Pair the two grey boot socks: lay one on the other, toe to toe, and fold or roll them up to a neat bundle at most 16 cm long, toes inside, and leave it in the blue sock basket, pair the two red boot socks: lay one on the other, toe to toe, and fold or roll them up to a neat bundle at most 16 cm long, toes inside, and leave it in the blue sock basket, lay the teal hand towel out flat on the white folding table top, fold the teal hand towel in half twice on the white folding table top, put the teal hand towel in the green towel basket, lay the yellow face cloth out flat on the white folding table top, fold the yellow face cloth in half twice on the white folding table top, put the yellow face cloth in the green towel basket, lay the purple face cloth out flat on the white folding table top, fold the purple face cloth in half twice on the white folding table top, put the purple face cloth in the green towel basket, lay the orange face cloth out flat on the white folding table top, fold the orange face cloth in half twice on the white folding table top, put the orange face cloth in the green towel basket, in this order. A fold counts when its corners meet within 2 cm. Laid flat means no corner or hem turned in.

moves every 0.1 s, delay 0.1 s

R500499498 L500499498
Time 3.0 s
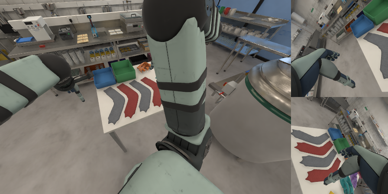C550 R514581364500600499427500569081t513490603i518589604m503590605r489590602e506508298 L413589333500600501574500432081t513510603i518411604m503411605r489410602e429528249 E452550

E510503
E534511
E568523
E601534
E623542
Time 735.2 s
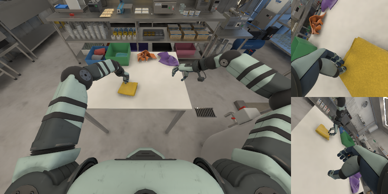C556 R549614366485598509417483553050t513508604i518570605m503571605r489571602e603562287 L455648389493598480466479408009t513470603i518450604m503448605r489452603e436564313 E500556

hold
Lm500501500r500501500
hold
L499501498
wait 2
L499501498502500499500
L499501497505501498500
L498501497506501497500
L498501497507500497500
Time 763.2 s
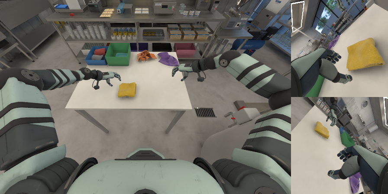C556 R549614366485599509417483553050t513508604i518570605m503571605r489571602e603562287 L440635377523596514419527448060t513497604i518425605m503425605r490424602e404556302 E500556

L499500501
hold
L500499499
hold
Lt500497500i500503500m500502500r500502500
L502499500500499500500t500493500i500506500m500505500r500505500
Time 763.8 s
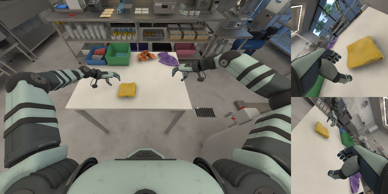C556 R549614366485599509417483553050t513508604i518570605m503571605r489571602e603562287 L438635378524596513416527452060t513497604i518425605m503425605r490424602e404560303 E500556

L506499502499498502500
L511499505498496504500t500495500i500504500m500505500r500505500
L515499508496494506500t500496500i500502500m500501500
L519499509495492507500t500490500i500506500m500503500
L521499510495491508500t500499500i500501500m500501500
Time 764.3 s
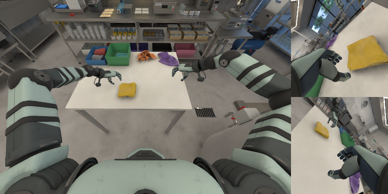C556 R549614366485599509417483553050t513508604i518570605m503571605r489571602e603562287 L442635380518598511418521447047t513490604i518431605m503430605r490430602e409558305 E500556

L522498509495490508500
L523498509495490508500
L523499508494491509500
L523500508493491509500
L525501506492491508500t500501500
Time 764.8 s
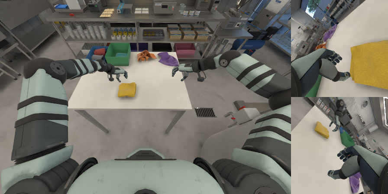C556 R549614366485599509417483553050t513508604i518570605m503571605r489571602e603562287 L453635386503600502426503433044t513489604i518432605m503431605r490431602e423552309 E500556

L527504504492492508500
L522506501492493508500
L516509499492494508500
L509512497494496506500
L503515496496499504500
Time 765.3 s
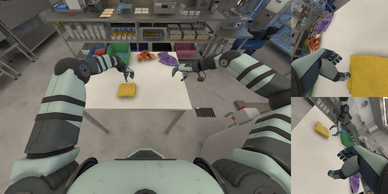C556 R548614366485598509417483553050t513508604i518570605m503571605r489571602e602562287 L465638387489598486438482424045t513489604i518432605m503431605r490431602e440555312 E500556

L500513497497500502500
L499509498
hold
hold
L499499498
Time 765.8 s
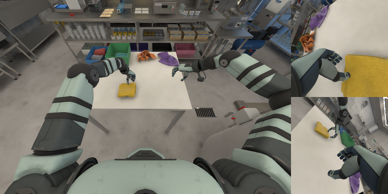C556 R548614366485599509417483553050t513508604i518570605m503571605r489571602e603562287 L466644386485597481439476424045t513489604i518432605m503431605r490431602e443560313 E500556

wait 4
L498499498
hold
hold
L499499498
hold
L499499498
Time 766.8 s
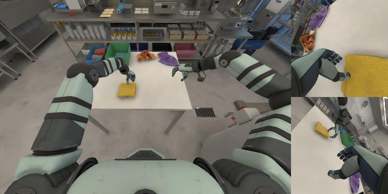C556 R549614366485598509417483553050t513508604i518570605m503571605r489571602e603562287 L465644386485597482439476424045t513489604i518432605m503431605r490431602e443560313 E500556

L499499497
L498499495
L498500493
L497500491
L496499491500500501500
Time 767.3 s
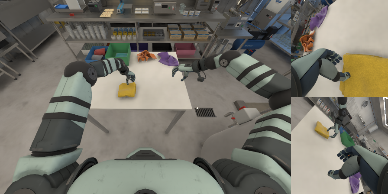C556 R549614366485598509417483553050t513508604i518570605m503571605r489571602e603562287 L465644385485597482439476424045t513489604i518432605m503431605r490431602e442558313 E500556

L495499491
L496500490499499500500
L495499490500498500500
L495499490500497500500
L494499492500497500500
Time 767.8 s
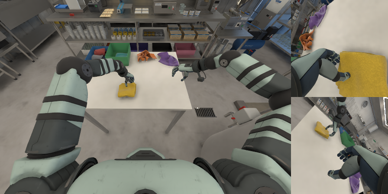C556 R549614366485598509417483553050t513508604i518570605m503571605r489571602e603562287 L463644380485597481441476423045t513489604i518432605m503431605r490431602e441554311 E500556

L495499493500497500500
L495499494500497500500
L497499495
L498499497500499500500
hold
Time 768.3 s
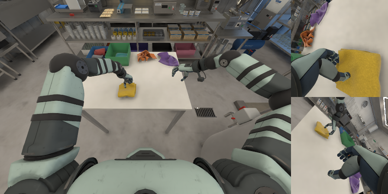C556 R549614366485598509417483553050t513508604i518570605m503571605r489571602e603562287 L461644378486597480444475421045t513489604i518432605m503431605r490431602e439550310 E500556

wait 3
L499500498500499500500
L499500498500497499500
L498500497500495499500
L497500497500494500500
L496500497500492500500
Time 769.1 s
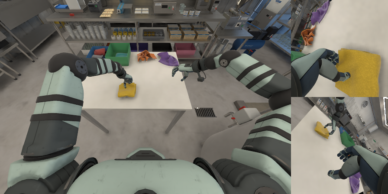C556 R549614366485598509417483553050t513508604i518570605m503571605r489571602e603562287 L461644377487597479448476418045t513489604i518432605m503431605r490431602e439550310 E500556

L495500497501491500500
L494500496501490500500
L493500496500490500500
L492500497500490500500
L491500498500491500500
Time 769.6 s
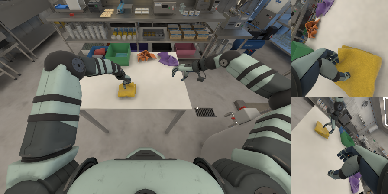C556 R549614366485598509417483553050t513508604i518570605m503571605r489571602e603562287 L459645376490597478462476411045t513489604i518432605m503431605r490431602e438548310 E500556

L491501498500491500500
L490500498500491500500
L490500497500491500500
L490500497500492500500
L491500498500494500500
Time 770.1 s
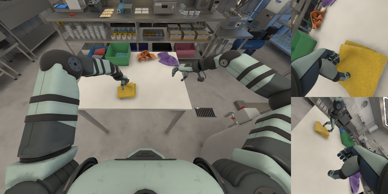C556 R549614366485598509417483553050t513508604i518570605m503571605r489571602e603562287 L454645375494597476477476406045t513489604i518432605m503431605r490431602e436547309 E500556

L491499498500495500500
L494499498
L496499499501498500500
hold
hold
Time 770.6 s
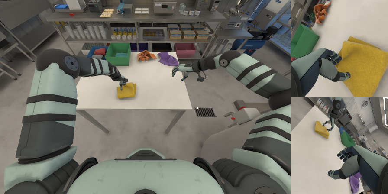C556 R549614366485598509417483553050t513508604i518570605m503571605r489571602e603562287 L451645375496597476485476404045t513489604i518432605m503431605r490431602e435546309 E500556

L499500498
hold
hold
hold
L500499500500497500500t500498500i500502500m500502500r500502500
L501500501501495500500t500495500i500505500m500505500r500505500
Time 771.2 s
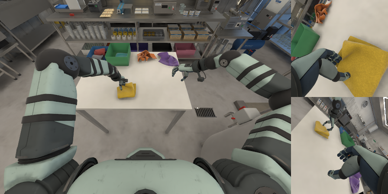C556 R549614366485598509417483553050t513508604i518570605m503571605r489571602e603562287 L451645375496597477485476404045t513489604i518432605m503431605r490431602e435546309 E500556

L501501501501494500500
L501501500501494499500t500496500i500505500m500505500r500505500
L501500500501493499500t500496500i500505500m500505500r500505500
L501500501501493500500m500505500r500505500
L501500501501495500500t500496500i500505500m500505500r500505500
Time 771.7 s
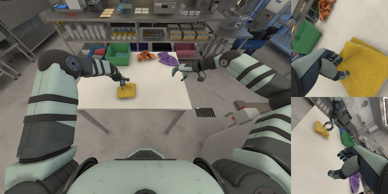C556 R549614366485598509417483553050t513508604i518570605m503571605r489571602e603562287 L452646376500597478496478403033t513484604i518438605m503438605r490437602e436547309 E500556

L500500502501497500500t500496500i500504500m500505500r500505500
L500500502500497500500t500496500i500504500m500505500r500505500
L500500502500497500500t500496500i500505500m500505500r500505500
L500500502500497500500t500496500m500505500r500505500
L500500501500497500500t500496500i500505500m500505500r500505500
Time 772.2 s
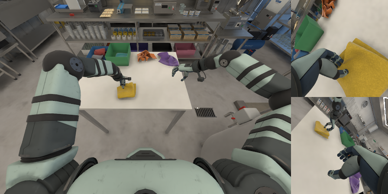C556 R549614366485598509417483553050t513508604i518570605m503571605r489571602e603562287 L453646377501598478503478402021t513479604i518445605m503446605r490445602e438548309 E500556

L500500501t500496500i500505500m500505500r500505500
Lt500496500i500505500m500505500r500505500
L499500501499500500500t500496500i500505500m500505500r500505500
Lt500496500i500505500m500505500r500505500
L499499500t500495500i500505500m500505500r500505500
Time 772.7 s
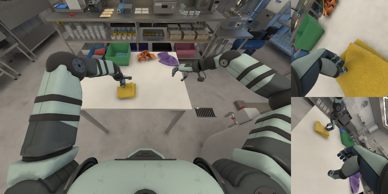C556 R549614366485598509417483553050t513508604i518570605m503571605r489571602e603562287 L453646378502597478506478403008t513473604i518452605m503453605r490452602e438549310 E500556

L499499501499500500500t499495500i500506500m500505500r500505500
Lt499495500i500506499m500506500r500505500
L499500500t500494500i500506499r500505500
L499500500t500493499
L499500501499500500500t500493499m500503499
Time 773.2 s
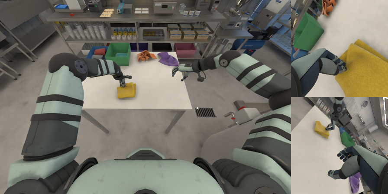C556 R549614366485598509417483553050t513508604i518570605m503571605r489571602e603562287 L453646379501597476506476403000t513468605i518459605m503460606r490460603e439550310 E500556

Lt500492499
hold
Lt501492497m500503498
Lt502487495i499506498m501504498
Lt502484494i498509496m501504497
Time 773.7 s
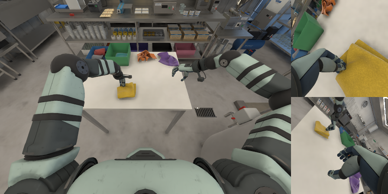C556 R549614366485598509417483553050t513508604i518570605m503571605r489571602e603562287 L452646380501597475506475403000t512465606i518458605m503461606r490462602e439551311 E500556

L500496499501501500500t501492497i499503498m500498499r499495501
L499491499503502500500t501508500i500491501m500488501r499486501
L499485498506503499500t501517500i501485501m499481501r499480500
L498481498508505499500t500519500i500484500m500485500r500485499e488486494
L497484498509510499500m500488499r501493499
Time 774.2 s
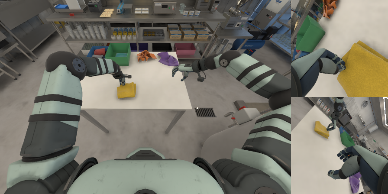C556 R548614366485598509417483553050t513508604i518570605m503571605r489571602e603562287 L453643380501598480503480402004t513468605i518451606m503452606r489450603e438547309 E500556

L496490498509514498500r501494499
L494495498508516497500
L492496498507517497500
L491497496506517498500r500499500
L491497495506517497500
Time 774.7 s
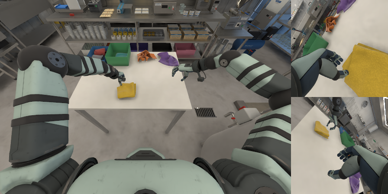C556 R549614366485598509417483553050t513508604i518570605m503571605r489571602e603562287 L450638380501600494478495403030t512482604i518440606m503440605r490439602e428542306 E500556

L490497495507518497500
L489497495507518497500
L489498495507518497500
L490499495506517497500
L491500496505517497500
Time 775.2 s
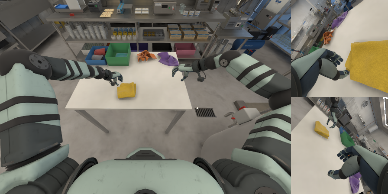C556 R549614366485598509417483553050t513508604i518570605m503571605r489571602e603562287 L446637378506600506448508415030t512482604i518440606m503440605r490439602e417544304 E500556

L492500496505518496500
L492500496504518495500
L492500496503518495500
L493501497503518495500
L493502497503518495500
